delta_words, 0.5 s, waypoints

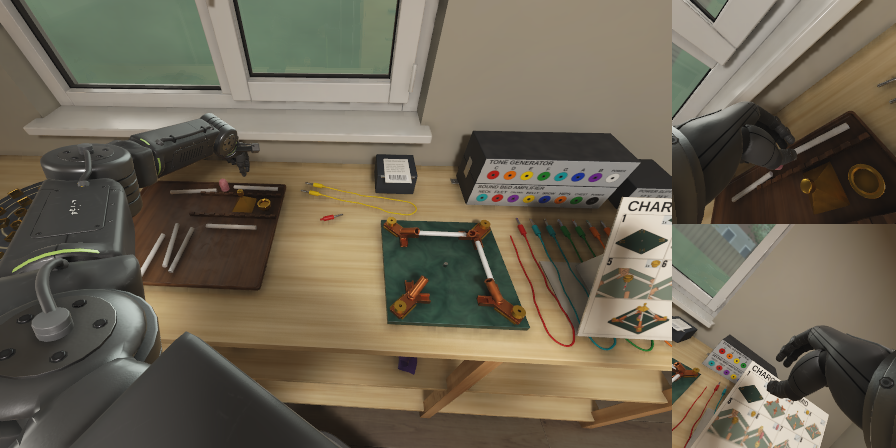R 485 263 156, 7 77 64, 10 -64 76, 28, tips 13 19 105, 20 59 105, 5 60 105, -8 34 55, -18 33 50. L -270 522 678, -2 100 0, 10 0 -99, 6, tips 12 -30 105, 20 -49 106, 6 -49 105, -8 -34 56, -18 -33 50. Base. Head 32 48. Camera 630, -1 74 67, 100 1 0

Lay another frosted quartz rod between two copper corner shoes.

R left 13 up 7 near 1 tipright 1t500500500i500499500r500500499l500500500 L left 11 down 2 near 1 tipright 1t500500500m500500500r500501500l500500499 B440595405
